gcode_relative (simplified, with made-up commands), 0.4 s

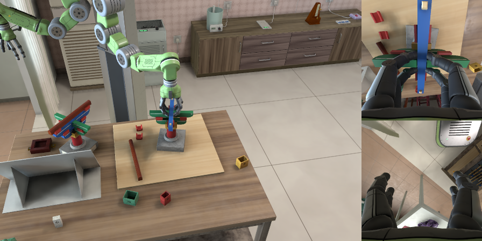R 299 -436 1016, 0 0 -100, 0 100 0, 126, tips 18 -74 147, 18 74 147, -18 74 147, -18 -74 147. L 148 605 987, 2 3 -100, -60 80 1, 13, tips 18 15 146, 18 -14 145, -18 -14 146, -18 14 146. Base. Camera 1084 1368 1937, -61 -46 -64, -60 80 0

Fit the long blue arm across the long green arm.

T1 G91 G1 X-0.2 Y-1.7 Z-0.6
T2 G91 G1 X-0.1 Y-1.4 Z-14.5 A0.3 B0.3 C-0.5 S0.0
